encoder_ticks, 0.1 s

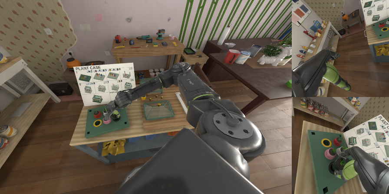R joints 79 42 -104 111 39 -54 66, 475 -105 79, 0 0 -100, 93 38 0, 34, tips 14 22 124, 24 72 125, 7 72 125, -10 42 56, -22 42 51. L joints 69 124 -50 132 105 -63 15, 279 426 344, 0 0 -100, -100 0 0, 96, tips 15 12 123, 21 -106 124, 4 -106 125, -13 -107 122, -28 -104 102. Torso joints 458. Base. Head -39 48. Camera 83 -48 626, 53 -42 -74, -63 -78 0
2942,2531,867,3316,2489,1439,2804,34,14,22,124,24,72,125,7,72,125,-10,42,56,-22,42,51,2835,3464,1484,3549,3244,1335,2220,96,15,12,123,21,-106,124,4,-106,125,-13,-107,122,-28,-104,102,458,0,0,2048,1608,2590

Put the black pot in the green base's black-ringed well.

2939,2535,867,3314,2492,1445,2801,20,16,29,123,23,68,124,7,69,124,-10,42,57,-21,41,52,2835,3464,1484,3549,3244,1335,2220,96,15,12,123,21,-106,124,4,-106,125,-13,-107,122,-28,-104,102,458,0,0,2048,1608,2590
